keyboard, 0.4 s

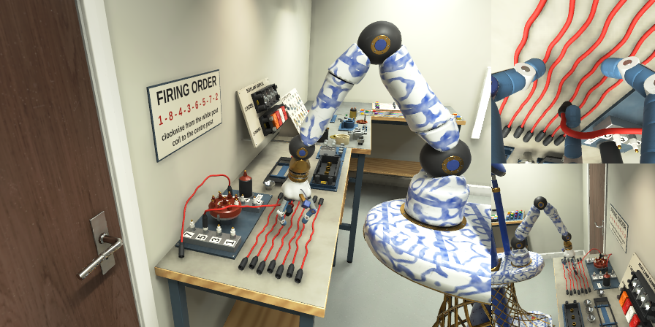R 138 551 905, -6 99 14, -94 -10 34, 62, tips 0 -39 147, 34 20 147, -33 19 147. Base. Camera 623, -1 37 93, 100 3 0

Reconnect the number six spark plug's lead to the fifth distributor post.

> f11 s1 middle -1 0 0
